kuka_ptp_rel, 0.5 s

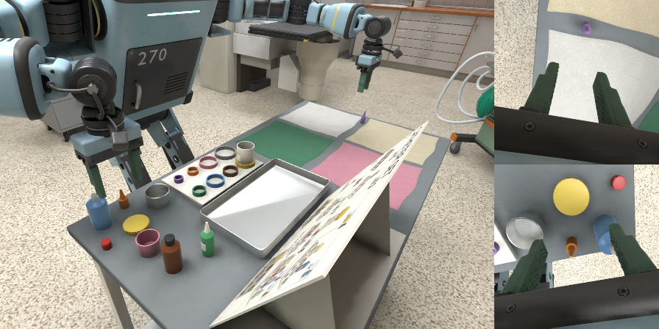R joints 98 78 -87 136 77 -83 59, 338 -330 112, 0 -1 -100, -1 -100 1, 70. L joints 107 69 -86 70 89 -84 1, 514 576 136, 0 0 -100, -1 -100 0, 40. Torso joints 412. Base. Camera 837 -552 472, -51 67 -54, 78 62 3

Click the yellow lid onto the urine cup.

R: PTP_REL {A1 -2.74, A2 -3.19, A3 -1.28, A4 -4.46, A5 -3.20, A6 2.55, A7 -0.67}
L: PTP_REL {A1 0.00, A2 -0.03, A3 0.00, A4 -0.05, A5 0.00, A6 0.00, A7 -0.02}
